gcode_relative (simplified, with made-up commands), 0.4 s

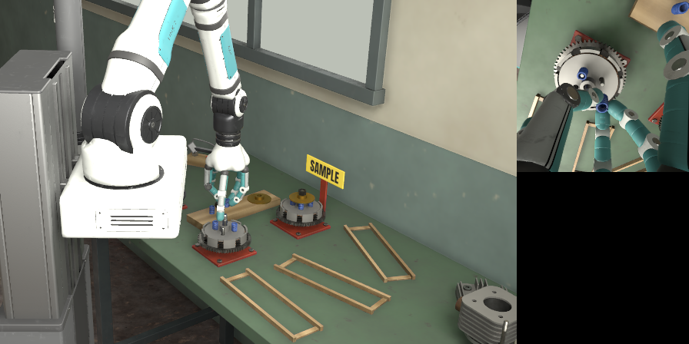R 256 392 132, 0 0 -100, 99 14 0, 11, tips 0 -13 146, 89 -29 145, 8 10 146, -8 11 146, -90 -29 145. Base. Camera 228 -1237 904, 6 92 -39, 100 -5 4

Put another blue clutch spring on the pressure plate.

G91 G1 X-0.5 Y-1.0 Z-25.4 A0.0 B0.0 C0.0 S0.0
